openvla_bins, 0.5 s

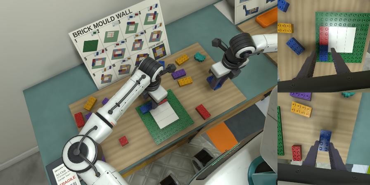R 339 -37 818, 7 42 90, 90 -42 13, 30. L 51 38 802, 6 42 91, 63 69 -36, 45. Base. Camera 834, -6 -42 -90

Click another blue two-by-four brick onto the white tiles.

37 152 117 126 125 121 41 46 169 108 123 97 61 90 128 128 128
